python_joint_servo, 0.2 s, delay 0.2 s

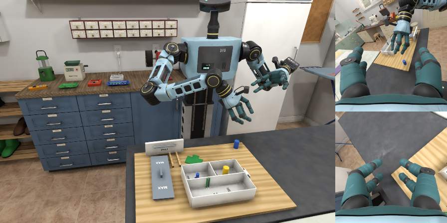R joints 48 33 -51 114 -114 70 -73, 472 16 179, 25 64 -72, 75 -60 -27, 34, tips 19 -26 131, 19 25 131, -19 26 131, -19 -26 131. L joints -15 39 21 144 -88 59 -144, 398 148 284, 51 -82 -25, -83 -40 -39, 112, tips 19 66 131, 19 -66 131, -19 -66 131, -19 66 131. Torso joints 792. Base. Camera 1139 -446 571, -88 16 -45, 18 98 0
right.servo_j([0.831, 0.575, -0.883, 1.987, -1.997, 1.223, -1.266])
right.gripper.move(0.034)
right.move_thumb(0.019, -0.026, 0.131)
right.move_index(0.019, 0.025, 0.131)
right.move_middle(-0.019, 0.026, 0.131)
right.move_ring(-0.019, -0.026, 0.131)
left.servo_j([-0.256, 0.680, 0.360, 2.512, -1.537, 1.038, -2.512])
left.gripper.move(0.112)
left.move_thumb(0.019, 0.066, 0.131)
left.move_index(0.019, -0.066, 0.131)
left.move_middle(-0.019, -0.066, 0.131)
left.move_ring(-0.019, 0.066, 0.131)
torso.move(0.792)
base.move(0.000, 0.000, 0.000)

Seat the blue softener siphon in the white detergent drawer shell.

right.servo_j([0.841, 0.570, -0.901, 2.030, -2.136, 1.301, -1.460])
right.gripper.move(0.035)
left.servo_j([-0.257, 0.679, 0.359, 2.512, -1.537, 1.038, -2.514])
